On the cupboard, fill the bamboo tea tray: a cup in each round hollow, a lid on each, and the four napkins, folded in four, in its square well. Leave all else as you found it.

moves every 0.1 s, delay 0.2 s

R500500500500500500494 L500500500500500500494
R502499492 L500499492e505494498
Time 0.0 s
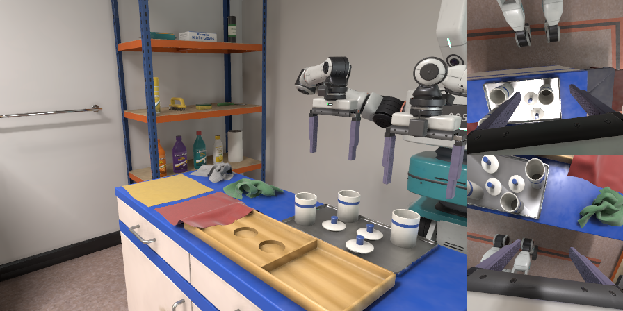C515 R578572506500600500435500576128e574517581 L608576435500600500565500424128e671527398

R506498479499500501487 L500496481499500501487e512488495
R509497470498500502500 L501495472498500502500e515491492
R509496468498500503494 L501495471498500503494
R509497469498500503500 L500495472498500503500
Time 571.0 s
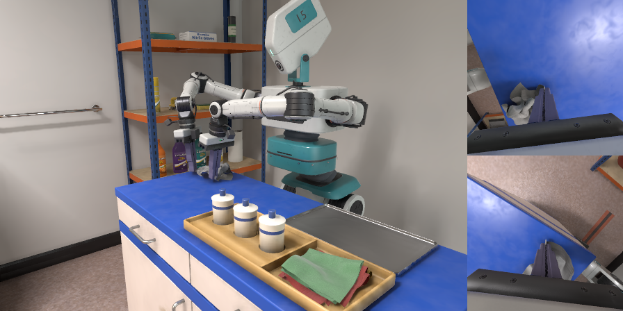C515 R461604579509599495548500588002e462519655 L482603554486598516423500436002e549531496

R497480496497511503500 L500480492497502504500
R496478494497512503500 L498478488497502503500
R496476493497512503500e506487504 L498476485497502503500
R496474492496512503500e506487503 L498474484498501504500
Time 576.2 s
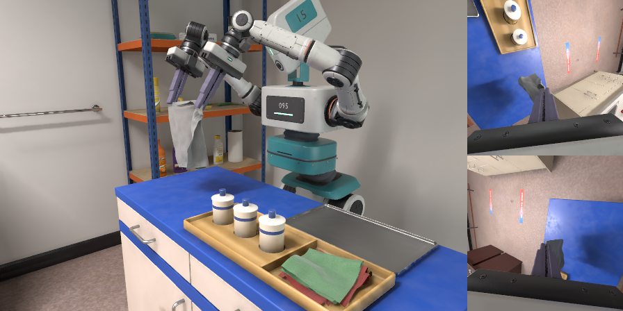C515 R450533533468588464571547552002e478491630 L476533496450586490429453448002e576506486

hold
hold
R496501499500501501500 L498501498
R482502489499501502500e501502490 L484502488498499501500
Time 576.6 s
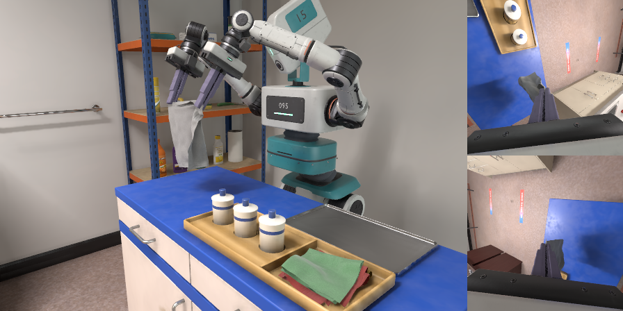C515 R450533533468588464571547552002e478491630 L476533496450586490429453448002e576506486

R468504478497501504500 L470504476496499503500
R462507473497500505500 L464507471496499504500
R463508473497500505500 L464508472496499505500
R465508475496501505500 L466509474495499505500
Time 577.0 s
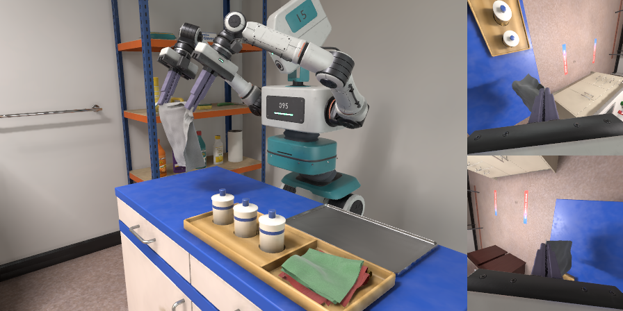C515 R441534527465586462570551550002e478492626 L468534489448585487430449449002e571507488

R466510477496501506500 L468510475494499505500
R468512478496500506500 L470511477495499505500
R470512480496500506500 L472512479495499505500
R473513482496501506500 L476513481495499504500
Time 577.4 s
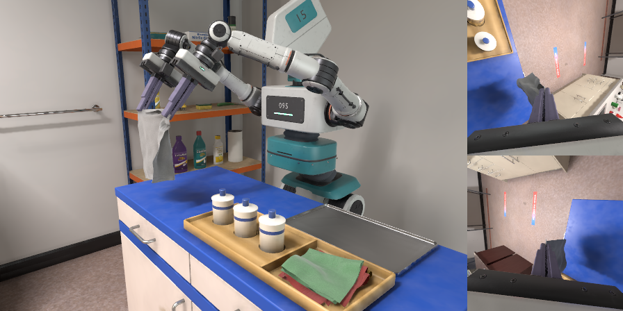C515 R427537516459581458566558548002e477499615 L453537478443580481434442452002e563511492

R477514485497501506500 L479514483495499504500
R481515487497500505500 L482515486495499505500
R484515490496500505500 L485516489495499505500
R488516494496501506500 L490516492495499505500
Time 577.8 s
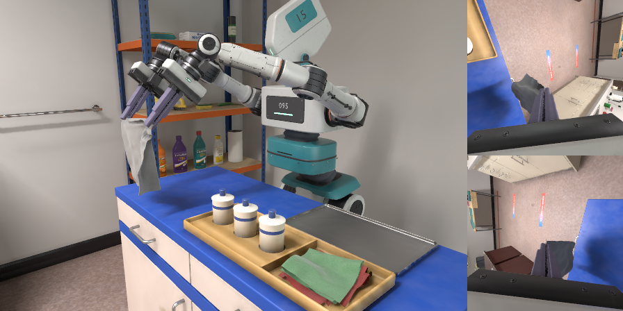C515 R417543508453575454561565544002e476506608 L444543471439575475438435455002e556515495

R492517497496501505500 L494517496496499504500
R496519499498500503500e496501506 L498519498
R497523501 L499522500
R499526502 L500525500
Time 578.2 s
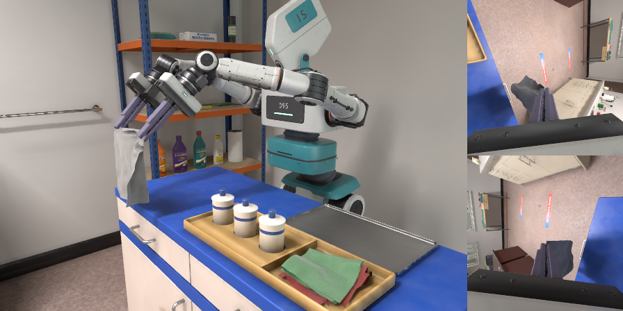C515 R413550505448569450557572540002e474509609 L440550468435569470443429459002e557520492

R499529502 L501528500
R499530502 L501531501e505509493
R499532502 L501532501
R500533502 L501532501
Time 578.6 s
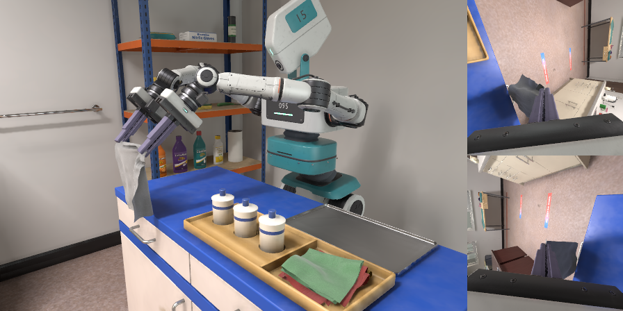C515 R413561505448569450556572541002e472510610 L440561468435569470443429459002e558524489

R500532502 L501532501
R500529502 L501529501
R500526502 L502526501
R501523503e494512501 L503523501
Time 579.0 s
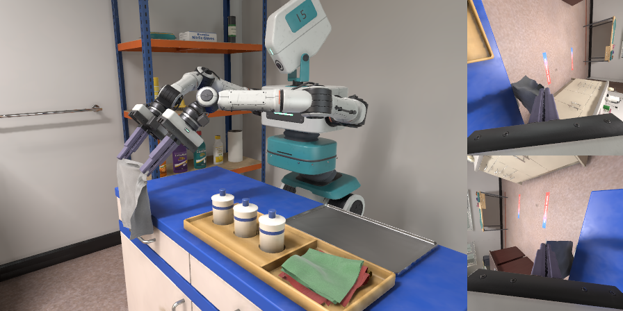C515 R413575505448569450556572541002e470514610 L440575468435569470443429459002e559529487

R503521504e494511503 L504521502
R504519506501501499500 L506520505
R506519507 L508519506501500499500
R509518508e495506506 L510518507
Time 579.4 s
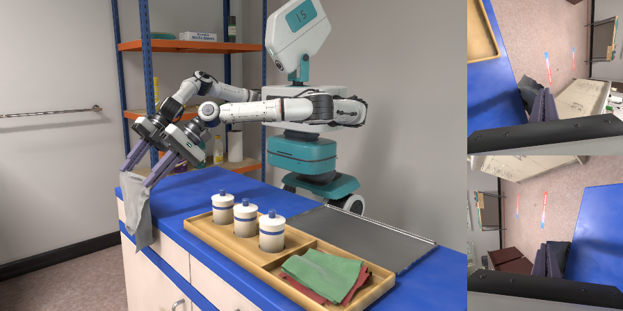C515 R414584506448569450557572541002e468519610 L441584469435569470443429459002e560533486

R510518509501500499500e493509509 L511517508
R511516510 L512516509500500499500
R511513510 L513515509501500498500
R512511510 L513512509
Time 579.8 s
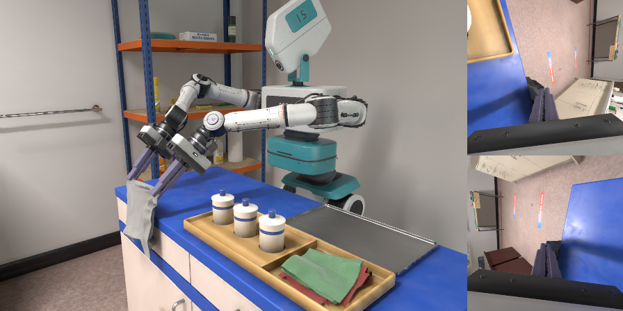C515 R418592509449571451558570541002e466521613 L445592472435570470443429458002e563535483

R512510510501500499500 L513509509e506497496
R512508510501500498500 L513508509501500499500e507496496
R512506511502501498500 L513506509501500498500e507499496
R513505511502501498500 L514505510502500498500e506500496
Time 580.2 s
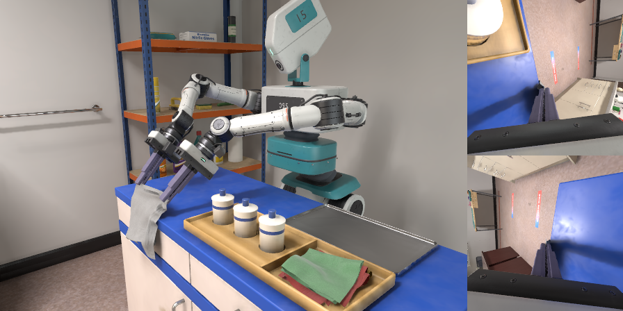C515 R424597513450571451558570542002e465521616 L451597477436571471442431458002e566536481

R513505511502500498500 L514505511502500498500
R514504512502500498500 L515504511501500498500
R515504512 L516504512501500497500
R515503512501500498500 L516503512
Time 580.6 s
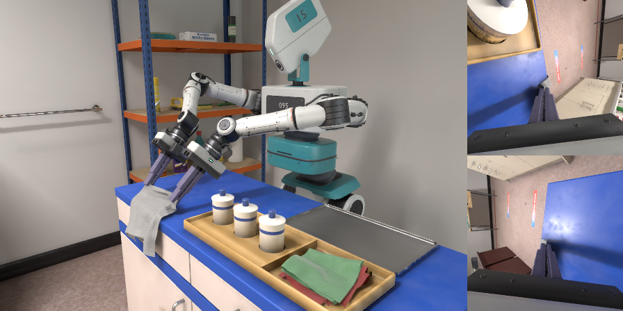C515 R430599518452574453560567543002e464520619 L457599481438574473440433456002e569535479

R516503513502500498500 L516502512501500498500
R516503513502500498500 L516503512502500498500
R516503512502501498500 L517503512502500498500e508495497
R516503512502501498500 L517503512502500498500
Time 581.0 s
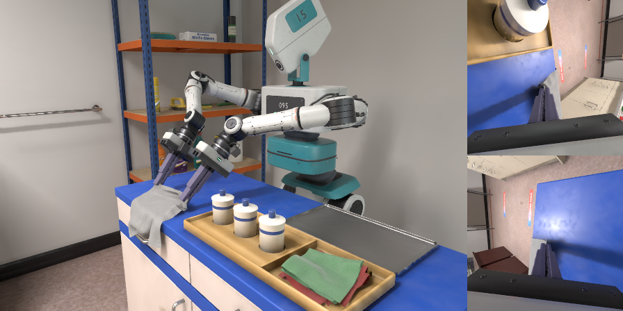C515 R437600523454576454562565545002e463518622 L464600486440576474438436455002e572535477

R516503512502500498500 L516502512501500497500
R515503512 L516503512
R515503512501500499500e501494505 L516503511501500499500
R515503512 L516503512501500499500e508505496
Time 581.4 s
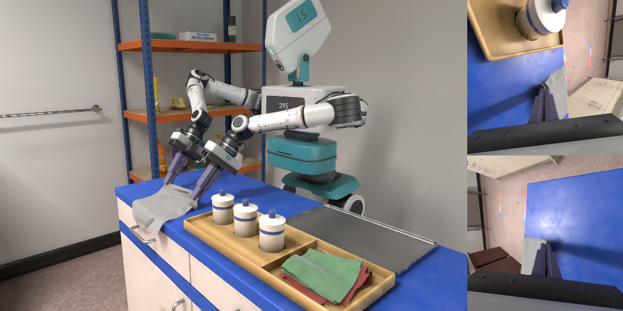C515 R444602528456578456564562546002e463517625 L471602492443578475436439454002e576534476

R515503512501500499500 L516503512e507510496
R515503513 L515503512501500499500e507514496
R516502512501501499500 L516503511501500498500e507515496
R516503512 L516503511e506516497
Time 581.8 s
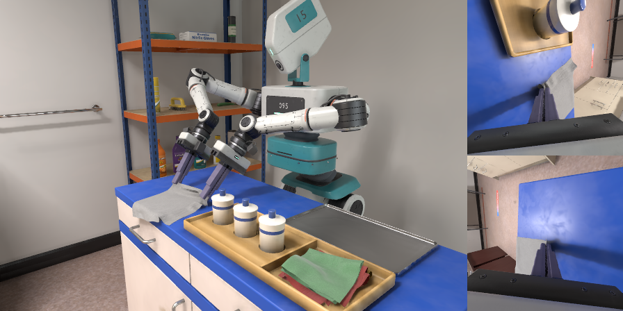C515 R450603533457579456564561546002e463515628 L477603496443579476435439453002e579536474

R516503512501500499500 L516503512501500499500e507515497
R516503512e500500503 L516502512e507515498
R516502512501500499500e500497503 L516501512501500499500e506514498
R516503512 L516502512e505513499
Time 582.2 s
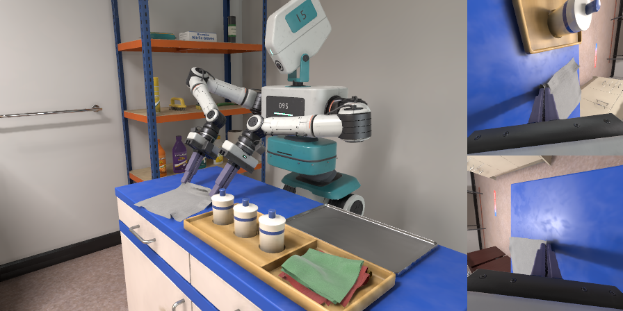C515 R458604539458580457566559547002e463515630 L485604502445580477434442452002e582543473

R515502511501500499500 L515502511500500499500e503512500
R509501507501500499500 L510502507e502509500
hold
hold
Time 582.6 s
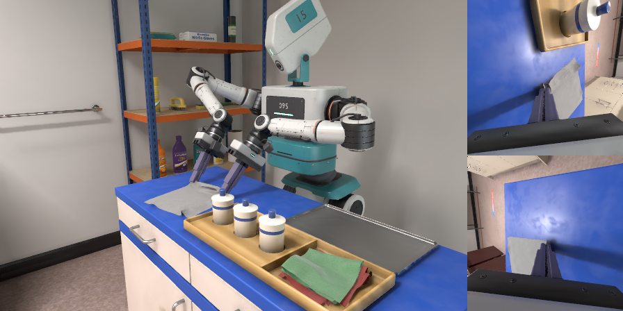C515 R465605544459581458566558547002e463514631 L492605507446581478434442452002e585549472

hold
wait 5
R498499499500500500507 L498500498500500499510
R497499497501500500516 L496499497501500499516e500505500
R497498498 L497498498
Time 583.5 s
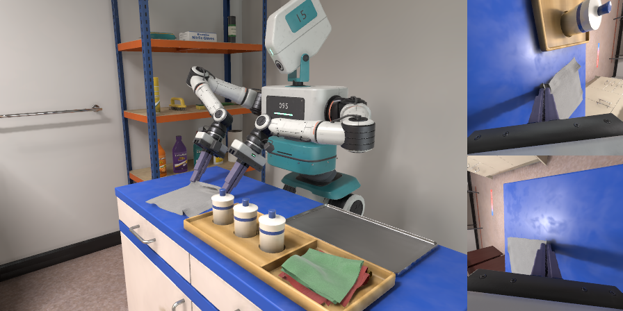C515 R465605544459581458566558548002e463514631 L492605507446581478434442452002e585549472

R499496499500500500503 L500497499500500500518
R502492502 L503492501
R505488505 L507488503500500500503
R507484508 L510483504
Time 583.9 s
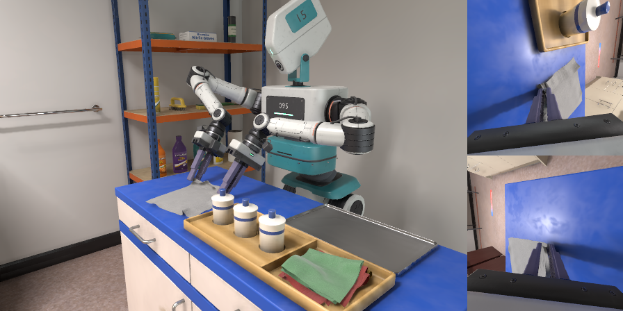C515 R464604543459582459566557548020e464513631 L491604506447582478433443452019e584550472

R508481509501500499506 L510481504501500499504
R506481508504500495500 L508481503504500495500
R503482507507500490504 L505482501507500490504
R501481506509500488500 L503482500508500488500
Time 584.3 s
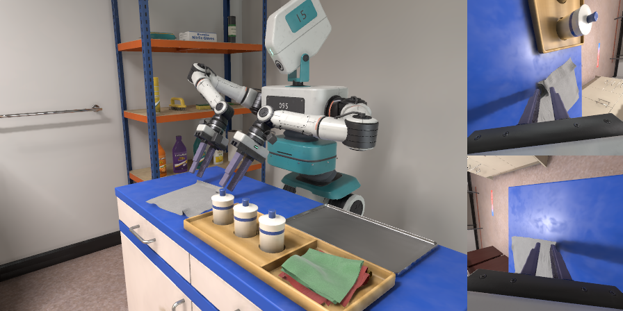C515 R466597546460582459567557548026e465509635 L495597508447582479433444451026e586547472

R501482505508500488500 L502483501508500489500
R501489503505500493500e502495502 L501489501505500493500
hold
R501500500
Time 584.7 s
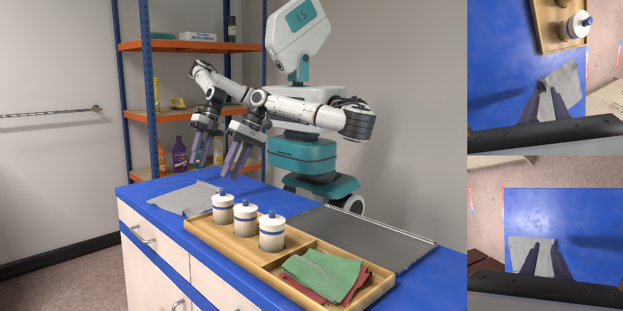C515 R467589549474591469575540554030e466506640 L496589508460591489426461446030e583542473

hold
L500500500
hold
hold
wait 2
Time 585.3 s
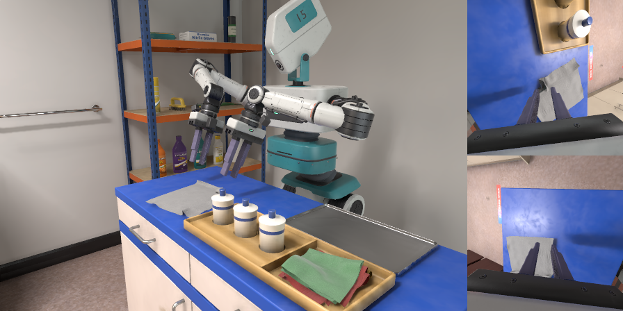C515 R468588549475592470575538554030e467505639 L497588508462592490425463446030e582541473

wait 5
R500500500500500499500 L499500500497507499500
R500500500500500498500 L499500499494513498500
R500500500501500498500 L499500499493516497500
R500500500501500498500 L499500499493516497500
L499500500493515497500
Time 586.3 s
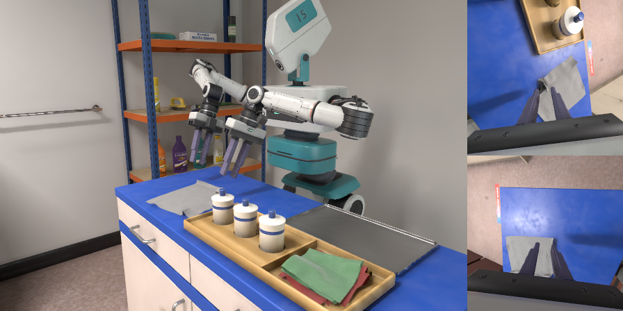C515 R468588549477593470576536554030e466505640 L496588508463592489418462458030e582541473

R500500501500500498500 L499500500493515497497
L498500499492516497500
R500501500500499498500 L498500499492516497500
R500501500501499498500 L499500500493515497500e498494501
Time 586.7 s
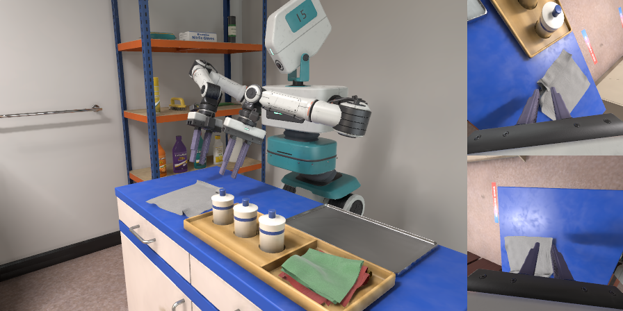C515 R468588549480594471577534555030e466506640 L496588508465593488409463483030e580540474

R500501500501500498500 L499500500493515497500
L499500499493516497500
R500500500500500498500 L499500499493516497500
R500500500 L499500500493515497500
